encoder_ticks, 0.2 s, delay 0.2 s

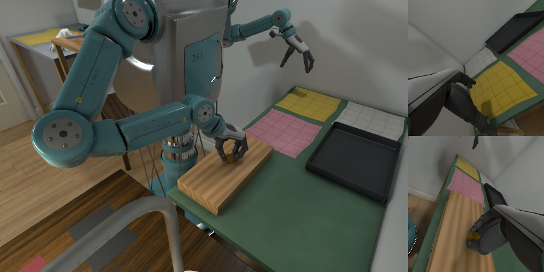R joints 32 61 -62 137 36 -53 21, 323 -145 64, 0 1 -100, 61 79 1, 17, tips 15 29 124, 21 60 126, 4 62 125. L joints -24 40 45 130 57 -78 0, 333 460 144, 0 0 -100, -100 0 0, 96, tips 15 12 123, 21 -106 124, 4 -106 125. Torso joints 291. Base. Camera 554 -647 552, -43 67 -60, 84 54 -1
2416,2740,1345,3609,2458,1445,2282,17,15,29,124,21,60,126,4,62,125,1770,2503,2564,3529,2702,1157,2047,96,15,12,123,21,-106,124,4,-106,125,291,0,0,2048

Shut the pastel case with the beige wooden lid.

2416,2740,1345,3609,2458,1446,2281,27,15,22,124,21,68,126,4,70,125,1770,2503,2564,3529,2702,1157,2047,96,15,12,123,21,-106,124,4,-106,125,291,0,0,2048
